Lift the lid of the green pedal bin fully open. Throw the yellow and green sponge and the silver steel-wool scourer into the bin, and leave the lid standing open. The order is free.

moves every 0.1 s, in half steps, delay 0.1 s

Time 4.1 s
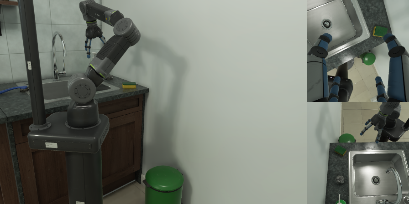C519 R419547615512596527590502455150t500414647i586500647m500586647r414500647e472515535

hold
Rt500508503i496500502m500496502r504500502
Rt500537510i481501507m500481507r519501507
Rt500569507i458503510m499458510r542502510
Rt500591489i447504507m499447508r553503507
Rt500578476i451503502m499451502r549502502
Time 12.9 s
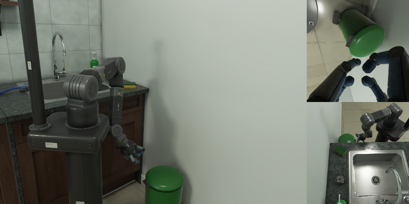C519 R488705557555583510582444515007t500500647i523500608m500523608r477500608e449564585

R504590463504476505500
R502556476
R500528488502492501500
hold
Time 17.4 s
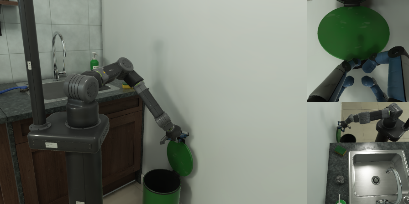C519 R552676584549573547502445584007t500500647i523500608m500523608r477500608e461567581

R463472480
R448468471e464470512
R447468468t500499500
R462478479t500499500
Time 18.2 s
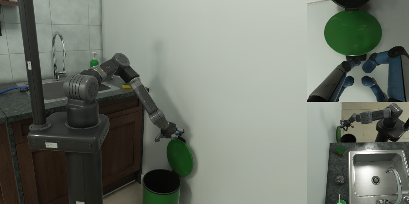C519 R543670579549573547501445583007t500500647i523500608m500523608r477500608e455561582

Rt500500499i495500502m500495502r505500502
Rt500489503
Ri495500502m500501504r502500503
Rt500489503i495500502m500507506r499500504
Rt500489502i495500501m500507506r498500504
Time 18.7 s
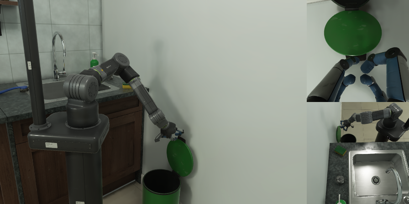C519 R543670579549573547501445583011t500492649i519500610m500519610r481500610e455561582

Rt500489502i495500501m500507505r498500504
Rt500489501i495500501m500505505r498500504
Rt500489501i495500501m500504504r498500504
Rt500489501i495500501m500503504r498500504
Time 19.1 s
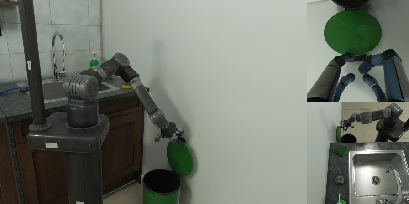C519 R543670579549573547501445583033t500479651i513500612m500528617r478500615e455561582

Rt500489500i495500501m500503504r499500504
Rt500489500i494500501m500502504r499500504
Rt500489499i494500501m500502504r498500504
Rt500490499i494500500m500502504r498500504
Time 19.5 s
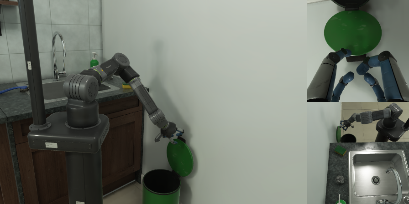C519 R543670579549573547501445583050t500465652i507500614m500531622r476500620e455561582

Rt500490499i494500500m500503504r498500504
R494486503497496498500t500490498i494500499m500503503r498500504
R483462506492490498500t500490498i494500498m500503503r498500504
R468430512486482497500t500490498i494500496m500503503r498500504
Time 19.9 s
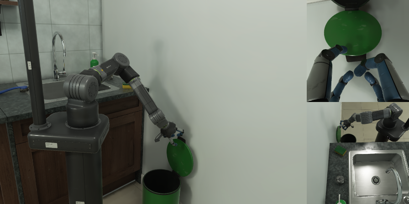C519 R543669579549573547500446584068t500451650i500500614m500535627r473500626e453559583

R455404516480474496500t500488497i494500495m500503503r497500504e432420499
R446388523476468494500t500485497i494500495m500503503r497500504e414408494
R440382526474464493500i494500495m500503503r497500503e408404484
R438380530474462493500i494500495m500503503r497500503e407402474
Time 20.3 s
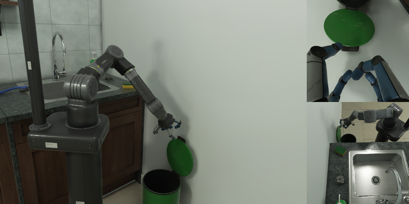C519 R537656582545577546488454588083t500438647i494500610m500538631r471500630e445549583

R437382531476460494500i495500495m500503503r497500503e408404465
R435384535476458494500i495500494m500503503r497500503e410412457
R435388539478458495500i495500494m500503503r497500503e412420453
R433394543478458495500i495500494m500503503r497500503e414430450
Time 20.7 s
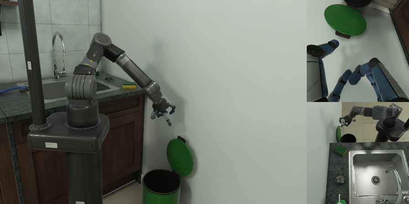C519 R526636587538581544467467588094t500432646i487500604m500542634r467500634e429533578

R433398547481458494500i495500494m500503503r497500503e418442450
R432402549481456494500i495500494m500503503r497500503e421454452
R431406553482456495500m500504502r497500503e426464457
R430412557482454495500m500504502r497500503e433474460
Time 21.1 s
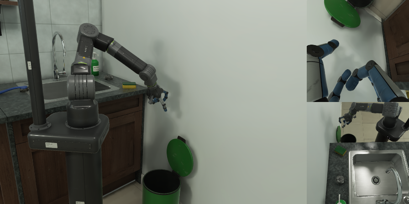C519 R515619595530585543445479581098t500432646i481500597m500546638r464500638e415523570

R429416559484454496500m500504502r496500503e440482464
R428422563487454495500m500504502r496500503
R428426568489454496500m500504502r496500502
R426432571490454494500m500504502r496500502
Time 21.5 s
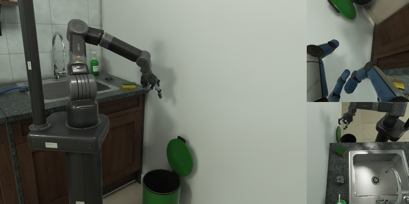C519 R503605604522588541425488565102t500432646i479500594m500550641r459500642e404519564

R426438576491454495500m500504502r496500502
R424444579491454495500m500504502r496500502
R424450584493454496500m500504502r496500502
R422454587496452495500m500504502r496500502
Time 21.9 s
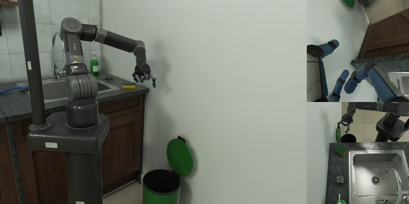C519 R491594617514590541411494544107t500432646i479500594m500555643r454500644e398518560

R420460591497452496500m500504501r496500502
R420466595498452495500m500505501
R421472598500454496500m500505501
R426478592500458496500
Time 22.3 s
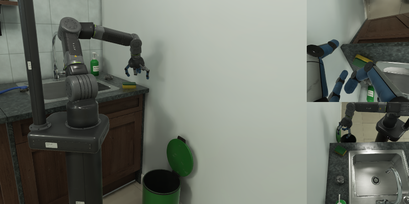C519 R478587632505591541402497519112t500432646i479500594m500560645r450500646e397517559

R438484578502464497500m500504501
R456490555502474497500m500504501
R476496530m500504501
hold
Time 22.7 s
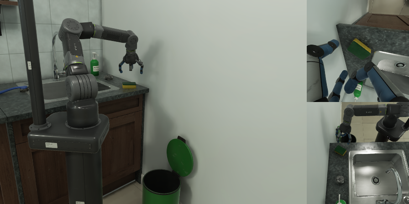C519 R467584645499591542400500497118t500432646i479500594m500566646r449500647e398519561

R498500503
hold
hold
R497522510
R493546521
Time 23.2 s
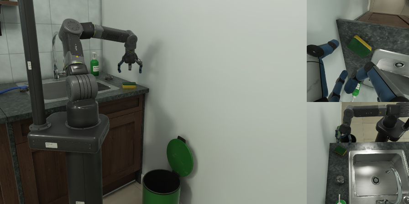C519 R466584647498591542400500495120t500432646i479500594m500568647r449500647e398519561

R490576535500498500500e498536536
R487592543
R488592542
R489580537
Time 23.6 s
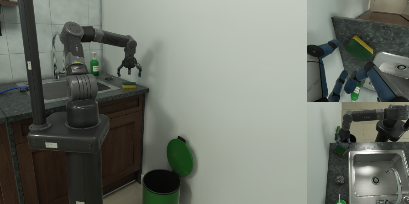C519 R464596653497591542400500494120t500432646i479500594m500568647r449500647e398526567

R493562528
R496550523
R498542520
R497536517
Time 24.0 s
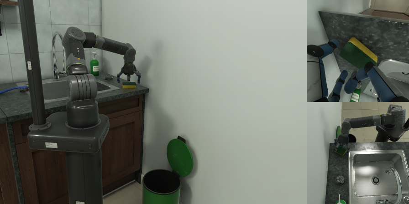C519 R463606658498591542400500494120t500432646i479500594m500568647r449500647e399530571

R499524511
hold
hold
R500502500
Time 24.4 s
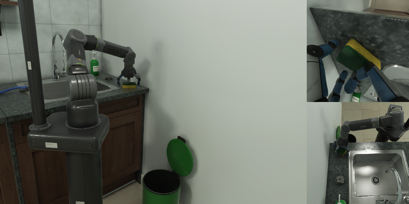C519 R463610659498591542400500494120t500432646i479500594m500568647r449500647e399532573

hold
hold
Rt500523500m500486501
hold
Rt500519500m500486501
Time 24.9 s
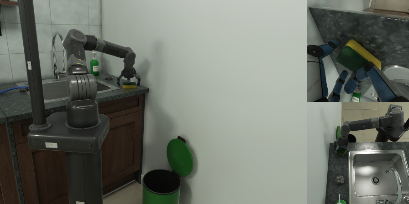C519 R463611659498591542400500494114t500436647i479500594m500566647r449500647e399532573

Rm500486500
Rm500486499
hold
hold
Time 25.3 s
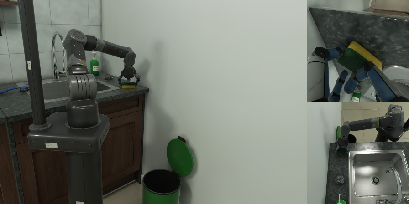C519 R463611659498591542400500494082t500452647i479500594m500551648r449500647e399532573

Rm500493499
hold
hold
R501474494
R502446485
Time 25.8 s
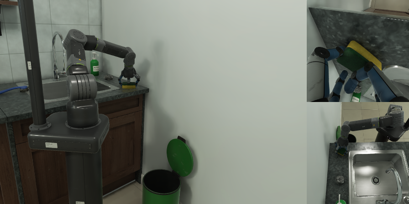C519 R463611659498591542400500494080t500452647i479500594m500548647r449500647e399532573

R502412476
R502396471
R502400471e495464468
R504418477
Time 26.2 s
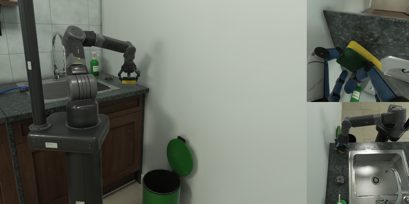C519 R463597656498591542400500494080t500452647i479500594m500548647r449500647e398525567

R501450487
R501474494
hold
hold
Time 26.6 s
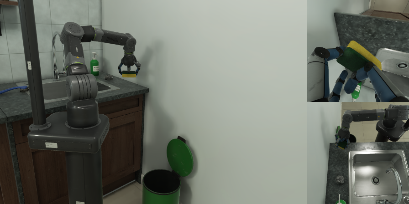C519 R463588653498591542400500494080t500452647i479500594m500548647r449500647e398523565

hold
hold
R516504475498502499500
R535508449497504496500
R557514417498508495500
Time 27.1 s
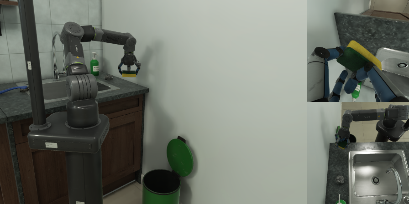C519 R465588651498591542400501494080t500452647i479500594m500548647r449500647e398522564

R569520401497510494500
R577528390498510492500
R578536388496510491500
R578546388496510491500
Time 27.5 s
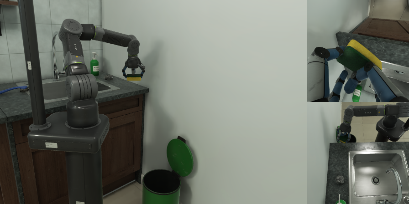C519 R474591638503591541400504499080t500452647i479500594m500548647r449500647e398519561

R577556390495512493500e514494499
R574566392495512493500e519498506
R571572397497510494500e527500513
R568582403498510492500
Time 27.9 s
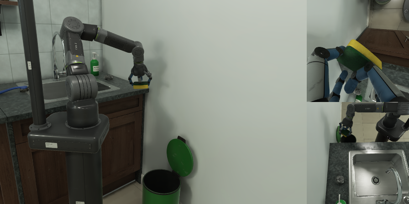C519 R487600619509592539400508505080t500452647i479500594m500548647r449500647e400517560

R565590408498510492500
R559598414497508494500
R556604419497508494500
R553610424497508494500
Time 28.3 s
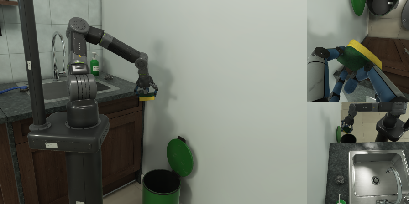C519 R499616602515592536401512510080t500452647i479500594m500548647r449500647e410518564

R550616430498508495500e570540550
R546620434498508495500e572554556
R542624441e575568558
R539628446497506496500e575578558
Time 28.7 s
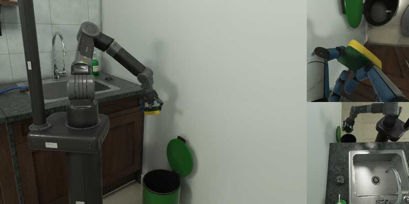C519 R507635590519592535402515514080t500452647i479500594m500548647r449500647e422526573

R535632449497506496500e575590555
R533634452499506497500e572600551
R532634454499506497500e571608546
R531634456e568614538
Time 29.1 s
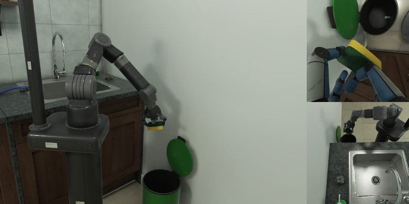C519 R512654583522592533403517517080t500452647i479500594m500548647r449500647e432537580

R531634456499504497500e566618530
R531634456499504497500e564622522
R530634457500506496500
R527636460
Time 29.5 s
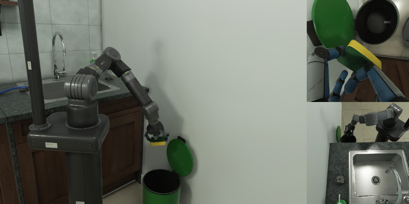C519 R518677576523592532403518519080t500452647i479500594m500548647r449500647e443556585

R525638463499504497500
R522640469499504497500
R519640474
R514642478
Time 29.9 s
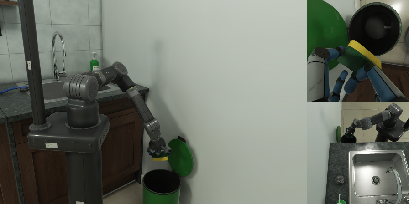C519 R523702569526592531404520521080t500452647i479500594m500548647r449500647e455581584

R511642481e526620466
R508644486501502498500
R504640489
R501620494e525586455
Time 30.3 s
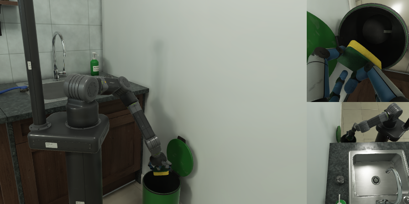C519 R525723566526591531404520522080t500452647i479500594m500548647r449500647e458596579

R499596497e530558457
R500558500e524530472
hold
hold
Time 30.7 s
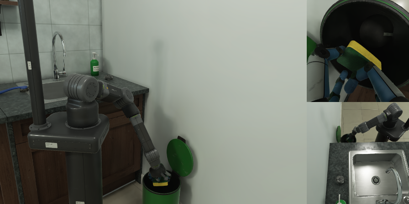C519 R525741565527591531405520523080t500452647i479500594m500548647r449500647e463608572

hold
hold
Rt500487500m500512500
Rt500485500m500513500
Rm500512499
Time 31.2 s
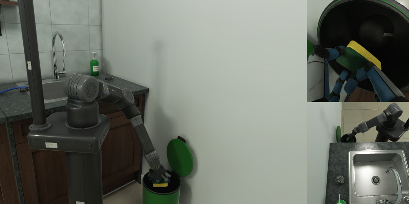C519 R525742565527591531405520523084t500449647i479500594m500550647r449500647e463609572

Rm500507499
hold
hold
hold
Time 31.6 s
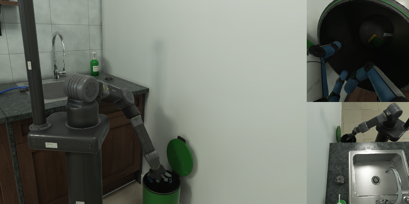C519 R525742565527591531405520523109t500437647i479500594m500562647r449500647e463609572

hold
hold
hold
hold
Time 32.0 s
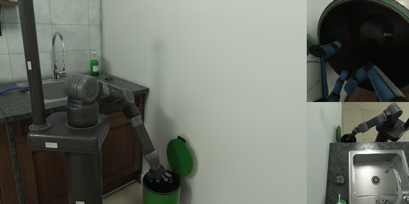C519 R525742565527591531405520523109t500437647i479500594m500562646r449500647e463609572

R500472500
R500438500
R501400503
R497376505
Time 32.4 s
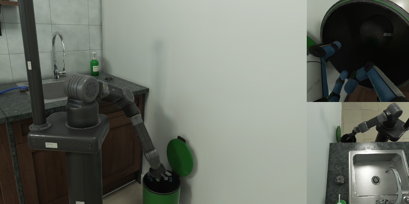C519 R525738565527591531405521523109t500437647i479500594m500562646r449500647e463606573

R494364510
R489360512499500502500
R485360519501500503500
R480360523
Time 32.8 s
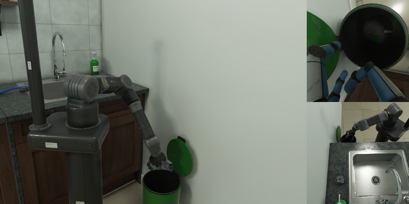C519 R524717567527591531405521523109t500437647i479500594m500563646r449500647e460588580

R477360529501498503500
R472362535503498504500
R470366538
R468368542502498505500e444372490
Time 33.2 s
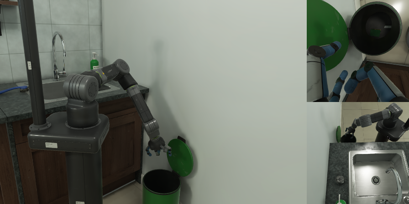C519 R521693571526591532404520522109t500437647i479500594m500563646r449500647e454567584

R465368542502498505500
R465368542
R464368544503498504500
R464368544503498504500
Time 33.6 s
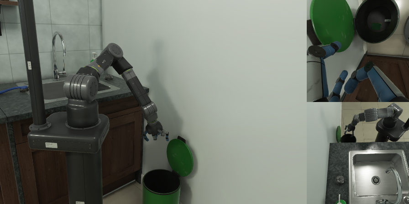C519 R515671578524591533404517522109t500437647i479500594m500563646r449500647e444545581

R466368545503498504500e436382437
R464370544503498504500e434390429
R462372548503498504500e433400424
R458374550503500504500e433410419
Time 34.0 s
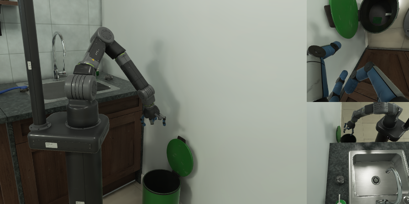C519 R509649586522591535403515521109t500437647i479500594m500563646r449500647e433525572

R455378557503498504500e431424423
R450382561503498504500e429440426
R444388567503498504500e428454435
R441392573504498505500e429468442
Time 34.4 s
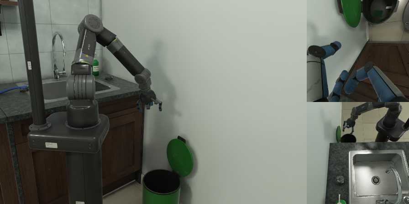C519 R502629595520591537403513520109t500437647i479500594m500563646r449500647e422511559

R437398577504498505500
R432404581504498505500
R426412587503498504500
R423420590504496505500
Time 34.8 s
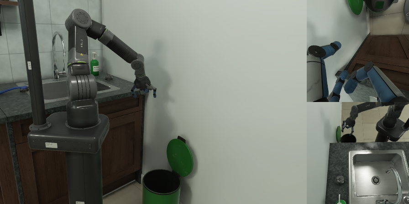C519 R492611608518590539402511519109t500437647i479500594m500563646r449500647e410507550

R418428594
R417434596504496505500
R414442601504496505500
R414448601505496503500
